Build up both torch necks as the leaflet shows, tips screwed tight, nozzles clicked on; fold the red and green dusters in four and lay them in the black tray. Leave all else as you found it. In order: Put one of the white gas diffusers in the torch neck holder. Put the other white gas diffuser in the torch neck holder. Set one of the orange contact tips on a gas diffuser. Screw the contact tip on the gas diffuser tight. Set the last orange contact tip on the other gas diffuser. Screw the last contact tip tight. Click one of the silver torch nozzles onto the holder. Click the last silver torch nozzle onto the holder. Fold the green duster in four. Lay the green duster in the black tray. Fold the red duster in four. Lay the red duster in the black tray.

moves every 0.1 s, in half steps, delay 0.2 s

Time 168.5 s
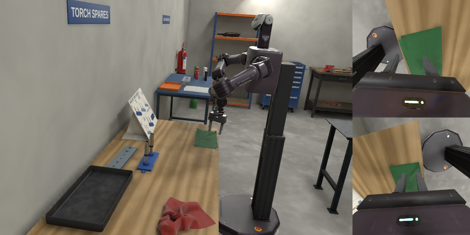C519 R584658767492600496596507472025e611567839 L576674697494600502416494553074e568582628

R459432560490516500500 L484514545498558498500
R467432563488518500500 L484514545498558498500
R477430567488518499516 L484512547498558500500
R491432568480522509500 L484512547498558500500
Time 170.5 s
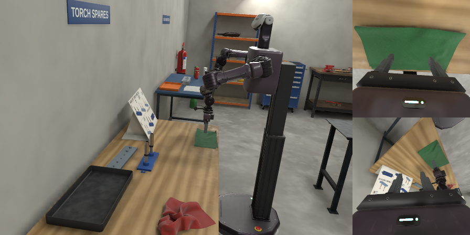C519 R577620806464585461573500432046e676558841 L566682725500600500517500599090e559581658

hold
hold
L510516494500498500500
L518532491500496500500
L524544489500494500500
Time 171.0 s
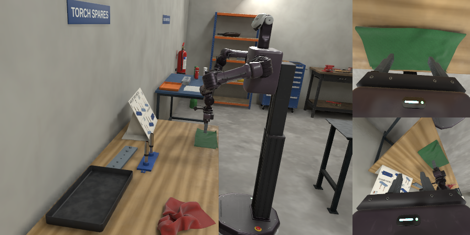C519 R577620806464585461573500432046e677558841 L566681724500600500517500599090e559581658

L522548491502494502500
L516544493
L508530494
L502520498500500500500
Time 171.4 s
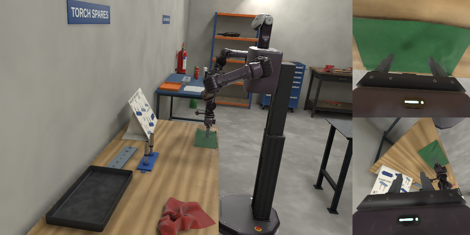C519 R577620806464585461573500432046e676558841 L571691723500600500513500599090e561586658

L502514500
L502506500
L502502498
L502502498500500500490
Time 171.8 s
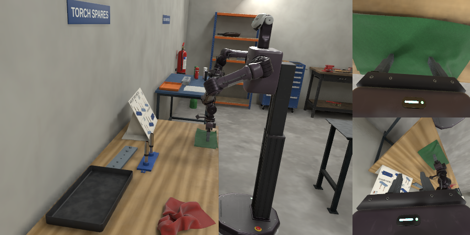C519 R577620806464585461573500432046e676558841 L571696723500600500513500599090e562589659

L502502498500500500490
L502502498500500500490
hold
L502502496500500500490
L502502496500500500490
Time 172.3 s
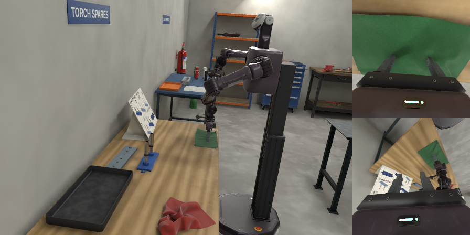C519 R577620806464585461573500432046e676558841 L571696723500600500513500599080e562589659

L502502496500500500490
L502502496500500500490
L502502496500500500490
L500502498500500500490
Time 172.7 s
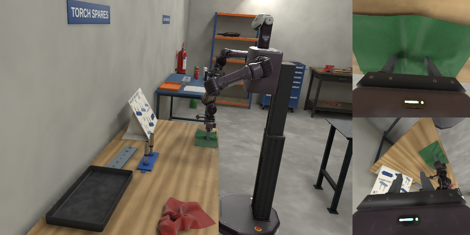C519 R577620806464585461573500432046e676558841 L571696723500600500513500599070e562589659

L500502498500500500490
L502502498500500500490
L502502496500500500490
L502502496500500500490
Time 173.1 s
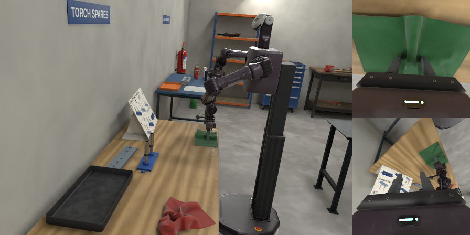C519 R577620806464585461573500432046e676558841 L571696723500600500513500599051e562589659

L502502496500500500490
L502502498500500500490
L502502498500500500490
L500502496500500500490
